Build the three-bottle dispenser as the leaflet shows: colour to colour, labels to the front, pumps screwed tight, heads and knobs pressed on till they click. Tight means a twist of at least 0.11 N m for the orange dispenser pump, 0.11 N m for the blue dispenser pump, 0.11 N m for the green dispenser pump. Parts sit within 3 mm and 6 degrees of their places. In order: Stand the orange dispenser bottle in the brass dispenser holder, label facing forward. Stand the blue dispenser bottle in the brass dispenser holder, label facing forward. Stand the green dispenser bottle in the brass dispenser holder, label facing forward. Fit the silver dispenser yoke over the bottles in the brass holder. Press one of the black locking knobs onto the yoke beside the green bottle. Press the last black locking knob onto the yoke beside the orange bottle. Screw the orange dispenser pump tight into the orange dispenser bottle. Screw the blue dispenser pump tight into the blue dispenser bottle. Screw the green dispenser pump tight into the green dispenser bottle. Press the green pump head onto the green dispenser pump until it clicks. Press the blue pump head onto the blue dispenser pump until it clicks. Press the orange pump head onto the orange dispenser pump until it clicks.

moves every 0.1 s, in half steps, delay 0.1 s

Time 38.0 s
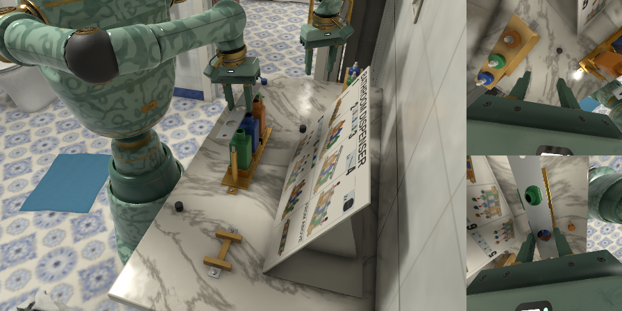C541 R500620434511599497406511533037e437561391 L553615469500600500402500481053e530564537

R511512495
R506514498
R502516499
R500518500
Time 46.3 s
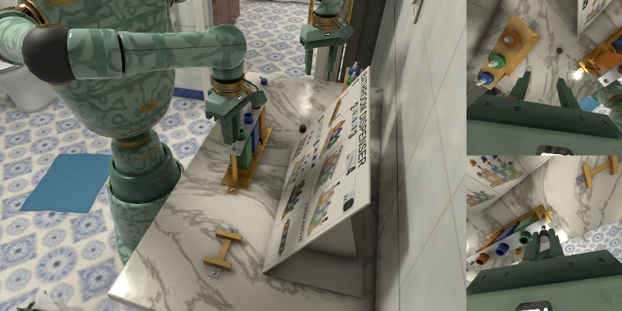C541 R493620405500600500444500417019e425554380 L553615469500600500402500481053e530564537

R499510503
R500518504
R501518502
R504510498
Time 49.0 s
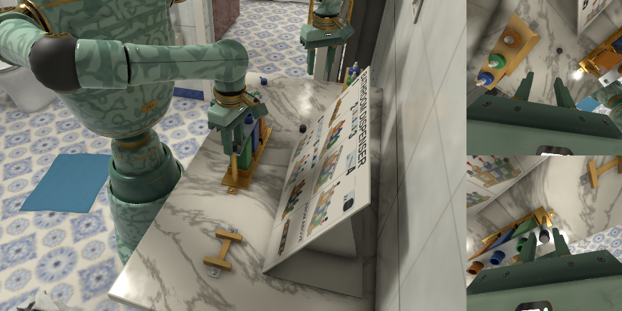C541 R493627405500600500444500417033e426558380 L553615468500600500402500481042e530564537

R494440500500502500500 L471536467
R472414496500506500500 L461566453
R448400494500512500500 L458592452
R418412491500516500500e427452461 L468604466
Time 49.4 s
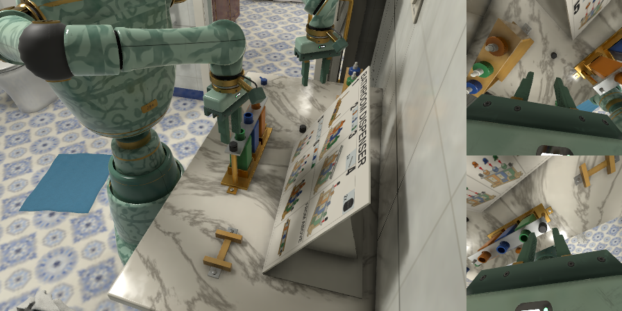C541 R490613405500600500442500419033e420547377 L547626461500600500402500481042e530570530

R394430490500518500500 L482602482
R382452486501518502500 L491574493
R373466486501518502500 L497546499
R371480487501518502500 L500518500
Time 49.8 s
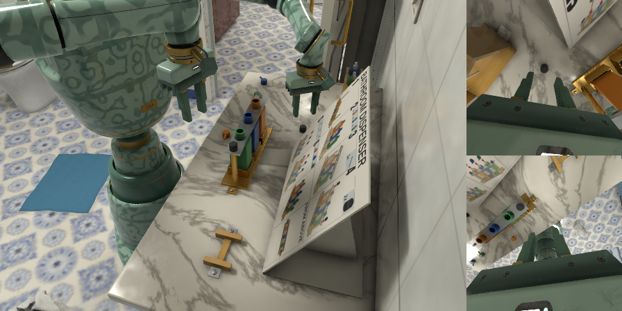C541 R467599402501600500432501427033e399541367 L543645457500600500402500481042e529579527

R371492487502518504500
R387512489502516504500 L498500501
R407530491501512502500
R446536494
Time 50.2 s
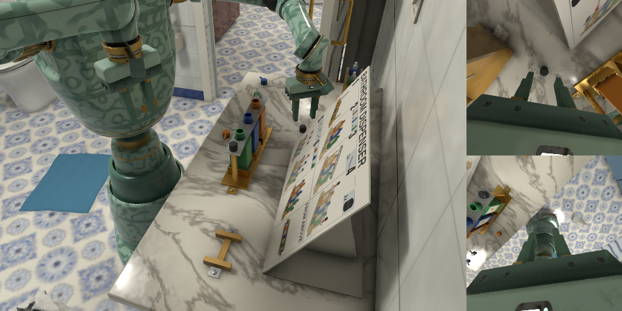C541 R440600398501600500423501437033e376544362 L543646457500600500402500481042e529579527

R478532498502502504500
R496518500
hold
R498500501
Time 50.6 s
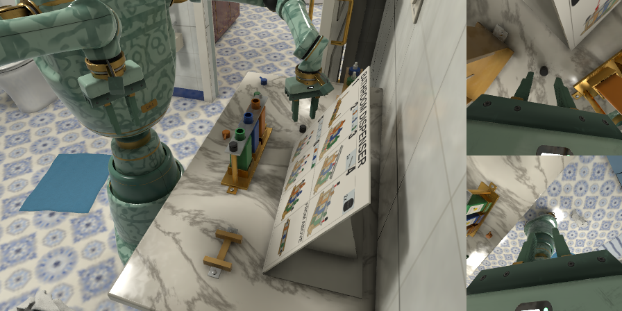C541 R438605398500600500422500437033e374547361 L543646457500600500402500481042e529579527

hold
hold
hold
L500520500
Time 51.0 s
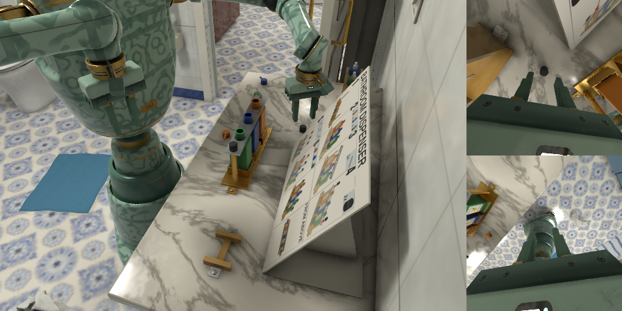C541 R437605398500600500422500437033e374547361 L543647457500600500402500481042e529579527

L499542498
L499546498
L500536500
L500524500
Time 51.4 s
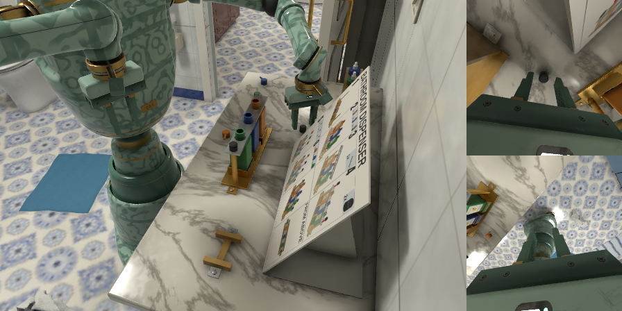C541 R437605398500600500422500437033e374547361 L543655457500600500402500481042e528583526

L500514500
L500506500
hold
hold
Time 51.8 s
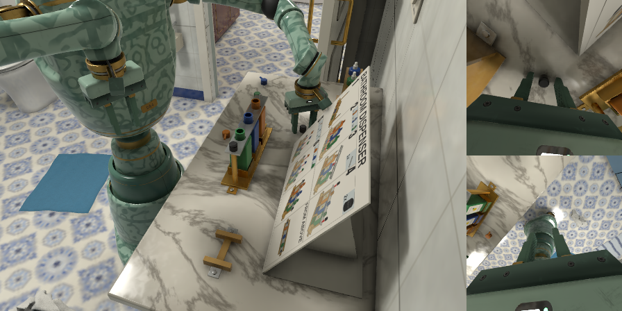C541 R437605398500600500422500437033e374547361 L544657457500600500402500481042e528585525

L498498501
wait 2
L500498500500500500460
L500498500500500500460
L498500501500500500479
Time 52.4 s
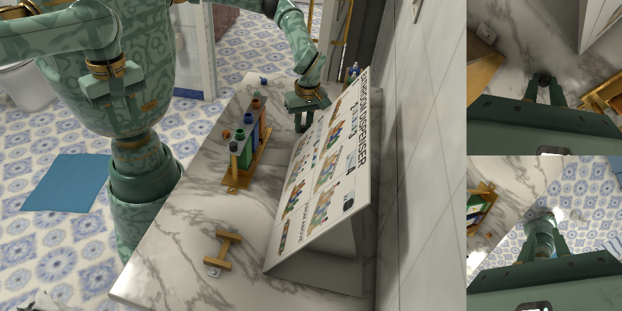C541 R437605398500600500422500437033e374547361 L543657457500600500402500481019e528585525

hold
L500494500
L498470501
L496440502
L484408502
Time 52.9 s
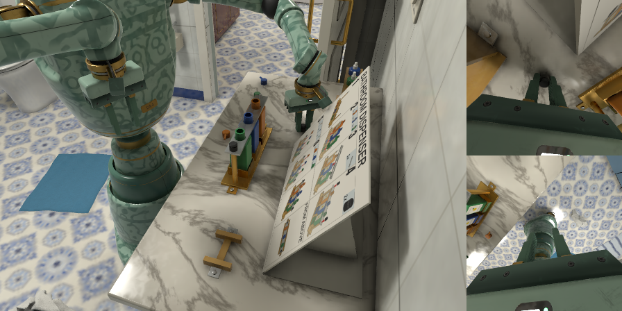C541 R437605398500600500422500437033e374547361 L543653457500600500402500481019e528581527

L470386502
L450382504
L431392507
L410408507501500502500
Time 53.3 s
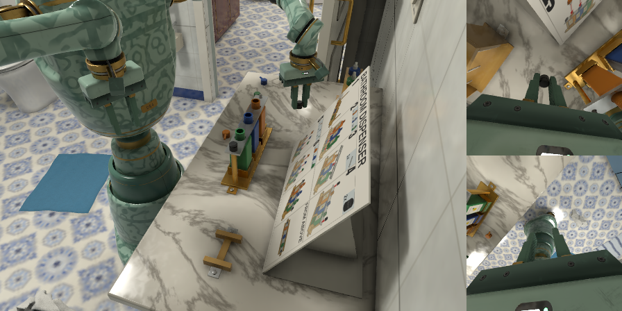C541 R437605398500600500422500437033e374547361 L535630457501600499402501481019e530569530

L398430510
L402462508
L421492507
L452512505
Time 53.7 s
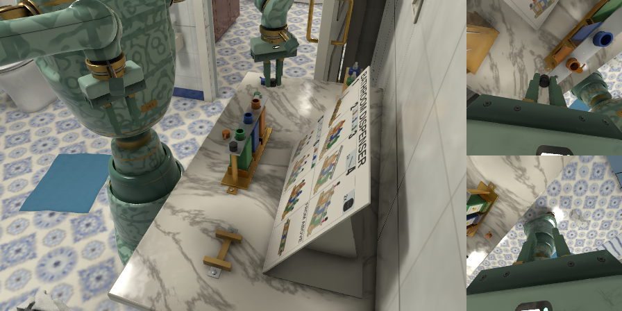C541 R437605398500600500422500437033e374547361 L515618459501600500402501481019e530562530

L481518501
L496514500
hold
hold
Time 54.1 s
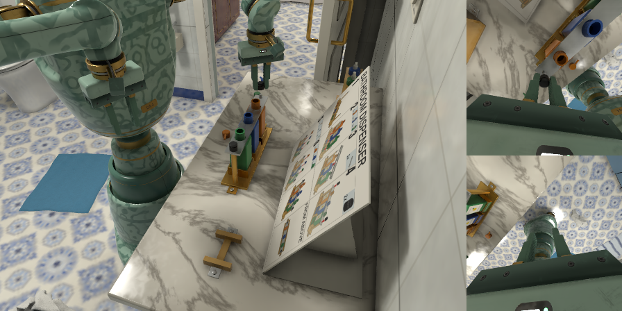C541 R437605398500600500422500437033e374547361 L512621459500600500402500481019e530563530

hold
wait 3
L500510504
L498518505
L499516503
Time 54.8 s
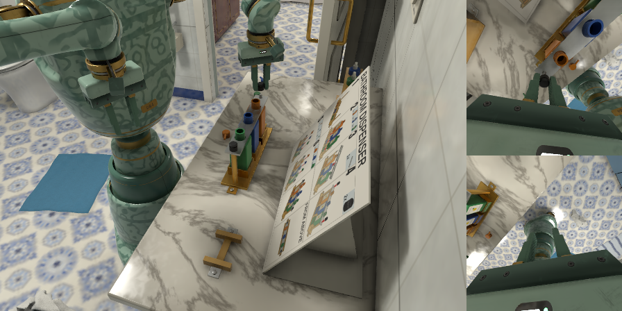C541 R437605398500600500422500437033e374547361 L511623460500600500402500481019e530564530

L499512498
L500510496
L501508497
L500512500
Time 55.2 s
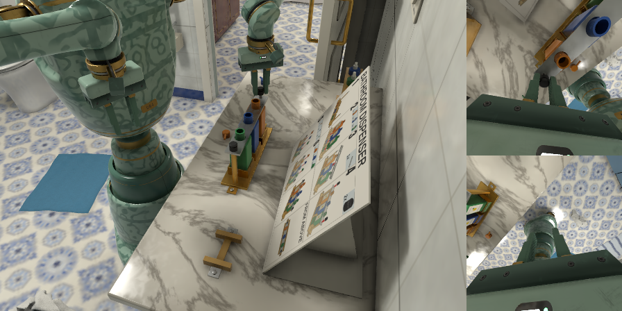C541 R437605398500600500422500437033e374547361 L512625459500600500402500481019e530566529

L499516503
L500522500
L500520500
L500518500
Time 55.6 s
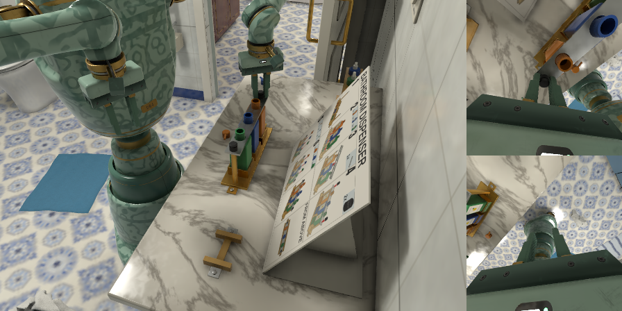C541 R437605398500600500422500437033e374547361 L512627459500600500402500481019e530567530

L500516500
L500508500
L498500501
L498498501
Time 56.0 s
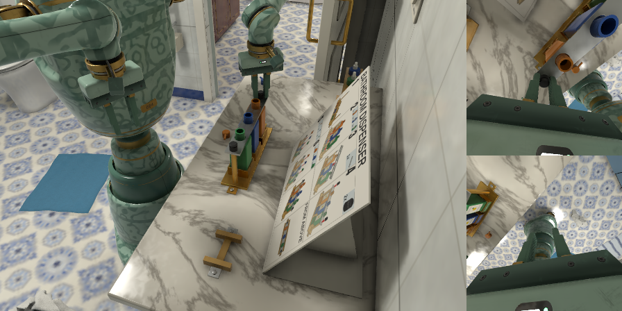C541 R437605398500600500422500437033e374547361 L512627459500600500402500481019e530567530

hold
hold
hold
L498498501500500500514
hold
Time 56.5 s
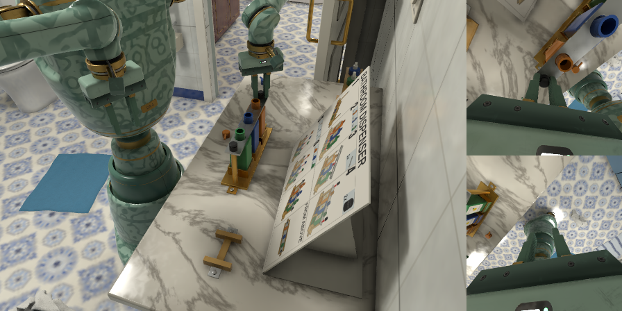C541 R437605398500600500422500437033e374547361 L512627459500600500402500481019e530567530

hold
hold
L500496500
L500474500
